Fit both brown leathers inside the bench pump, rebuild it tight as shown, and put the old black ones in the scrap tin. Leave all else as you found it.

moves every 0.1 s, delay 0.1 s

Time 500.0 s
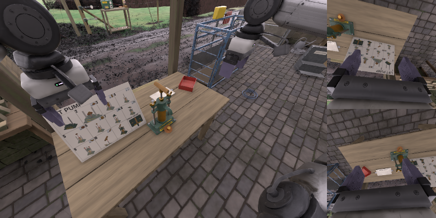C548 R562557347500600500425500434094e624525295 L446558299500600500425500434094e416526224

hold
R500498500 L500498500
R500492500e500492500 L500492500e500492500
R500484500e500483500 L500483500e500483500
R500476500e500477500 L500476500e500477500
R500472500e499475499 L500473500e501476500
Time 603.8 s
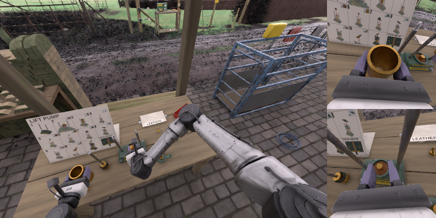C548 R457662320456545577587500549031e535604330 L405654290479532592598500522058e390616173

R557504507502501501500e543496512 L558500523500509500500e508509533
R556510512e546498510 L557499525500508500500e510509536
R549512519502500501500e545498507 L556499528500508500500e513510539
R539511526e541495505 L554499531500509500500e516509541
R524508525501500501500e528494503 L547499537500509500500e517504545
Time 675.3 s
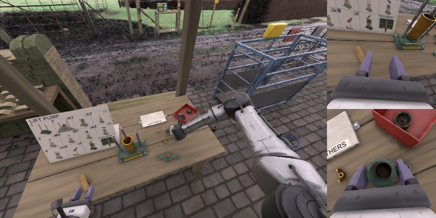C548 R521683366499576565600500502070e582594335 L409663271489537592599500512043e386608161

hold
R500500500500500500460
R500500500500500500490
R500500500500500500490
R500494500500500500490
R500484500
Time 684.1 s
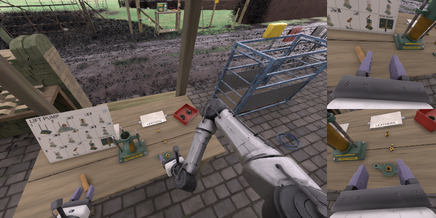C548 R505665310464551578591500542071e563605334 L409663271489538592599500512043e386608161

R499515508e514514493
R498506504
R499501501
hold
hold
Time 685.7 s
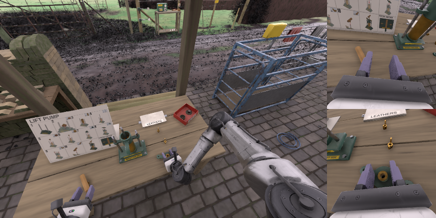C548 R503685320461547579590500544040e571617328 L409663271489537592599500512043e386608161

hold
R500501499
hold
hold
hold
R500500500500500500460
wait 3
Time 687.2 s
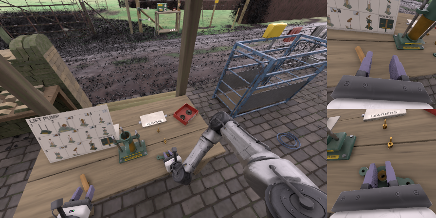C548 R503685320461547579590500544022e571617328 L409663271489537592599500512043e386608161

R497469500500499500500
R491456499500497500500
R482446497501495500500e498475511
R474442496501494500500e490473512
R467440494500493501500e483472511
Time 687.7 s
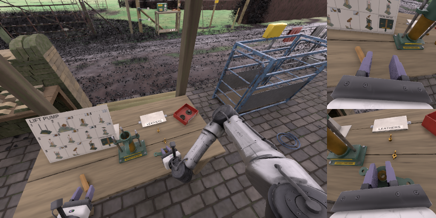C548 R498665319457547577587499549022e573609332 L409663271489537592599500512043e386608161

R463441493500493501500
R461442493500493500500
R460444493500493500500
R459444493500493500500
R458445495501493500500e469467505
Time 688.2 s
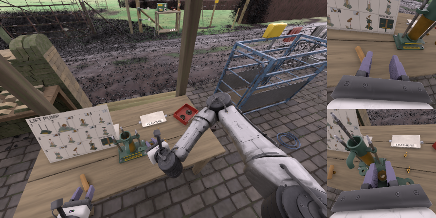C548 R477632315447548570580500560022e559592337 L409663271489537592599500512043e386608161

R457447499501493501500e471464503
R455451504500493501500e476468501
R460461508500494500500e481475499
R469475510500496500500e489484500
R480488510500497501500e494491499
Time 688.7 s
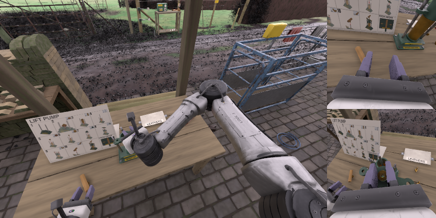C548 R457611316440547565573499568022e548579338 L409663271489537592599500512043e386608161

R489496508
R495499505500499500500
hold
hold
hold
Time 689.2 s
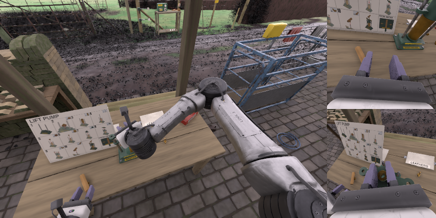C548 R453609319438547563572500570022e547576338 L409663271489537592599500512043e386608161

R491500511500502500500
R482501520500504500500
R479500522500504500500
R483500517500503500500
R490500512
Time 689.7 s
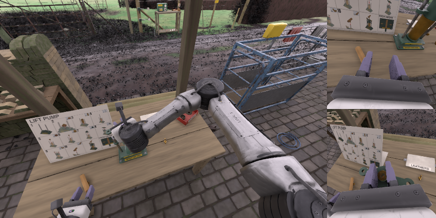C548 R446610326441547566575500566022e544577337 L409662271489537592599500512043e386608161

R494501507
R497504503
R499509501
R500512500
R500513500
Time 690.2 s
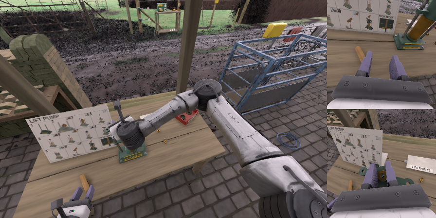C548 R444613329442547566575500566022e542579337 L409663271489537592599500512043e386608161

R500511500
R500508500
R500505500
hold
hold
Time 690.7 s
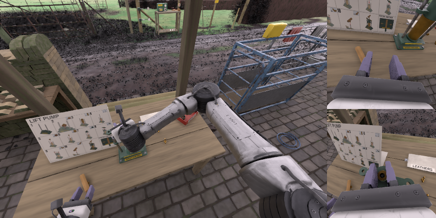C548 R444617329442547566575500566022e541581337 L409663271489537592599500512043e386608161

hold
R500505500
R501511499
R501515499
R500515500
R500514501
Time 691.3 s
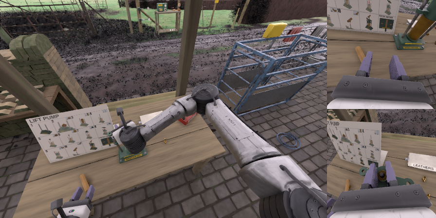C548 R444621329442547566575500566022e541583336 L409663271489537592599500512043e386608161

R500512500
R500510500
R500509500
R500505500
hold
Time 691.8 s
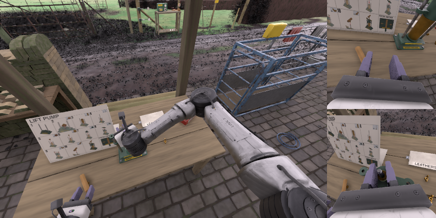C548 R444628329442547566575500566022e541588336 L409663271489537592599500512043e386608161

hold
R500505500
R500510500
R500512500
R500508499
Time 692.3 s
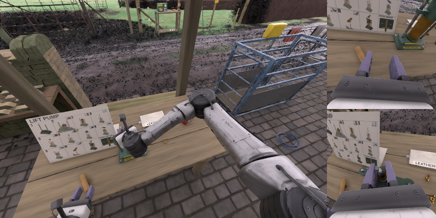C548 R444631329442547566575500566022e541589335 L409663271489537592599500512043e386608161

hold
hold
R500500500
hold
R500500500500500500512
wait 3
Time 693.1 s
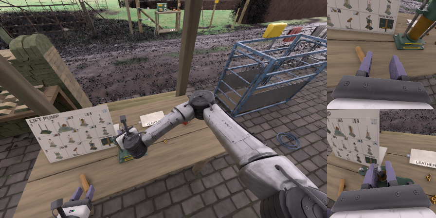C548 R444632329442547567575500566029e541590335 L409663271489537592599500512043e386608161

hold
hold
R503499498
R514494485
R527490472499501499500e507495502
R542495470494505495500e514495504
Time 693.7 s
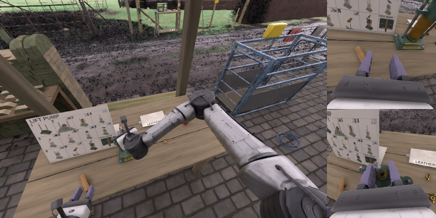C548 R448631325442547566575500566034e543589336 L409663271489537592599500512043e386608161

R552504479488509490500e521498504
R557516496484511488500e534500505
R556525511482512488500
R552532524482512488500
R546533531482512489500
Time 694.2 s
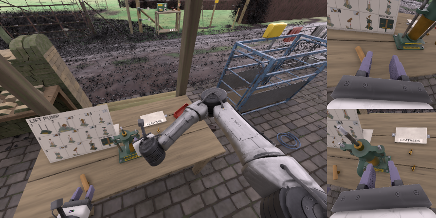C548 R474637321463571560585501552034e561589338 L409663271489537592599500512043e386608161

R537534539481512490500
R527533545480512491500
R516532550480512492500
R508530551480511492500
R502530551480511493500
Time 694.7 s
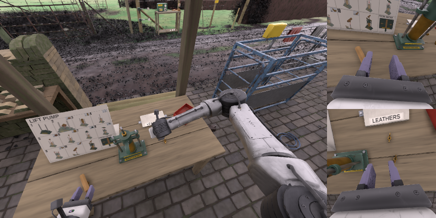C548 R489653340485591539594500535034e573590337 L409663271489537592599500512043e386608161

R499532548480511495500
R498538539481511496500
R498540529483510496500
R499533515488507497500
R500521506493504499500
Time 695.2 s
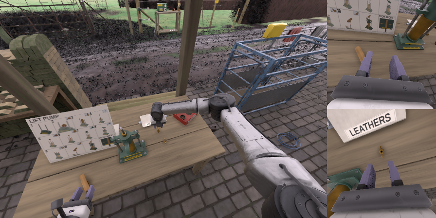C548 R489671363499600506599500516034e562597336 L409663271489537592599500512043e386608161

R501510501
hold
hold
R499500499
hold
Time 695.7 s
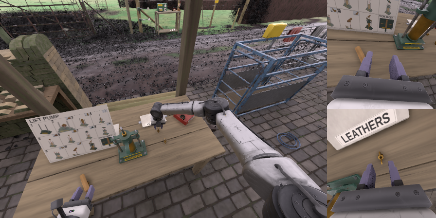C548 R489677364500600500599500512034e559600335 L409663271489537592599500512043e386608161

hold
R500505500500500500479
R500510500
R500512500
R500512501
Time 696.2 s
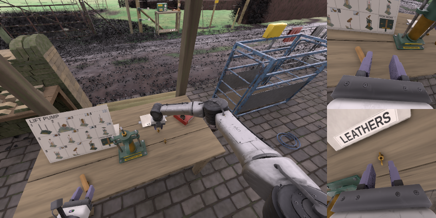C548 R489679364500600500599500512034e559601335 L409663271489537592599500512043e386608161

R500512501
R499512500e494503499
R499512500
R499511500
R500512500
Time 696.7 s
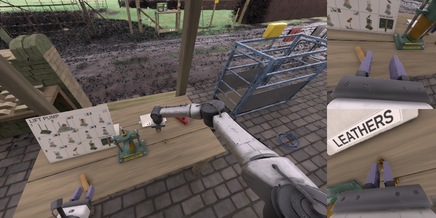C548 R488685365500600500599500512013e556604334 L409662271489537592599500512043e386607161

R500511500
R500507500
hold
hold
R500500500500500500487
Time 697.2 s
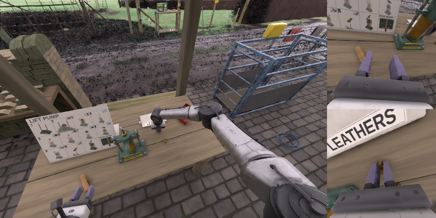C548 R488689365500600500599500512013e555606333 L409662271489537592599500512043e386607161

hold
hold
hold
hold
hold
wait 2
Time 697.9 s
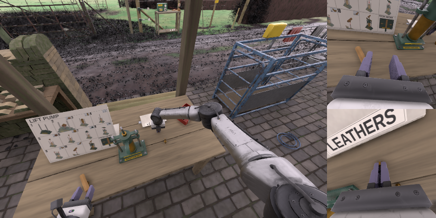C548 R488689365500600500599500512003e555606333 L409662271489537592599500512043e386607161

R500495500
R500485500
R496471500500501500500
R490460499500503500500
R479454498500505500500
R468453495499505500500e481478504
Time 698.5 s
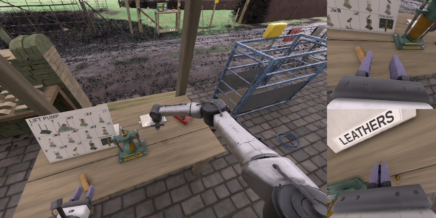C548 R487678364500600501599500510003e557601335 L409662271489537592599500512043e386607161

R458454493499505499500
R453457493500506499500
R451460490500506500500
R452461486500506500500
R454460481500506500500
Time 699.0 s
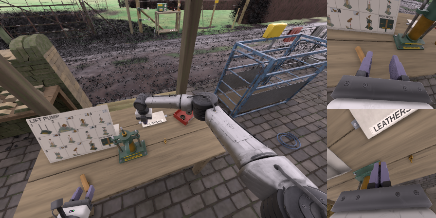C548 R466655361500600500600500500003e541592335 L409663271489537592599500512043e386608161

R457460476501506500500
R462459470501506500500e471478492
R468460464500506500500e476476493
R473461459500506500500
R476462455499505500500
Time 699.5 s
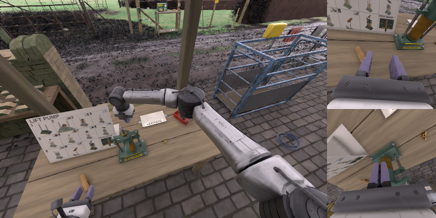C548 R443632345500600500599500488003e523580330 L409662271489537592599500512043e386608161

R479467453499505500500
R480475452500505500500
R484488460500505500500
R489502474
R495511488500502500500
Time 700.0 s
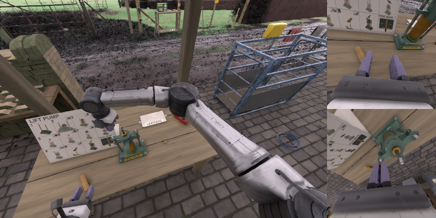C548 R434620324500600501598500480003e515575327 L409662271489537592599500512043e386608161

R498511495
R500507499500501500500
hold
hold
hold
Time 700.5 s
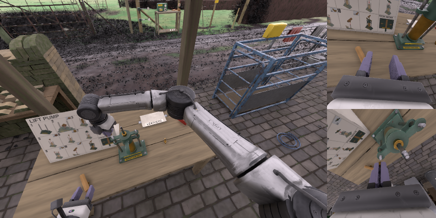C548 R432624321500600500597500478003e514577326 L409662271489537592599500512043e386607161

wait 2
R499502501
R499504501
R499506501
R499506501
R499506501
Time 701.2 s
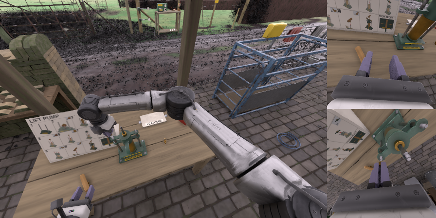C548 R432625321500600500597500478003e514578326 L409662271489537592599500512043e386607161

R500505501
R500506500e500498500
R500506500e501500500
R500505500e500502500
R500506500500501500500
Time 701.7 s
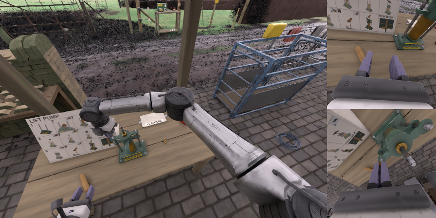C548 R432629321500600500597500478003e513579325 L409663271489537592599500512043e386608161

R500505500500507500500
R500504500500514500500
R500503500500518500500
R500504500500519500500
R500504500500519500500
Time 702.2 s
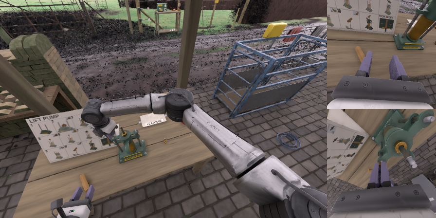C548 R432630321500600500592500462003e513581325 L409662271489537592599500512043e386607161

R500504500500517500500
R500504500500510500500
R500505500
hold
R500501500500500501500
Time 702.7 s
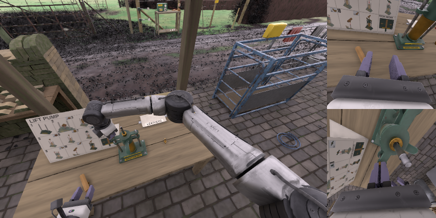C548 R432633321501600500581500442003e513582325 L409662271489537592599500512043e386607161

hold
hold
R500501500500500500540
R500501500500500500540
R500501500500500500540
R500501500500500500540
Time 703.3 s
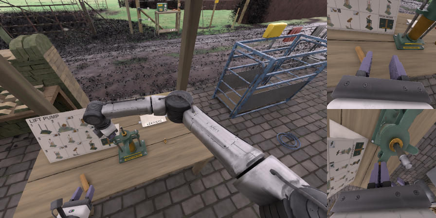C548 R432633321500600500581500442003e514583325 L409662271489537592599500512043e386607161

R499501500500500500540
R499501500500500500534
hold
hold
hold
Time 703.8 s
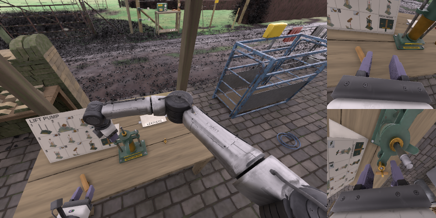C548 R432633321500600500581500442048e513583325 L409662271489537592599500512043e386607161

hold
R498499499
R488500492500493500500
R476500484500486500500e475498484
R468500488500481500500e469497478
R469500500500481500500e470497477
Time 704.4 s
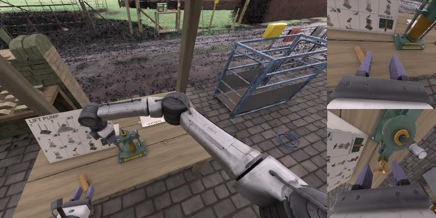C548 R427633318500600500586500450050e508583322 L409663271489537592599500512043e386608161

R483500514500481500500
R498500523500482501500
R507499531500488501500
R511500533
R519500521
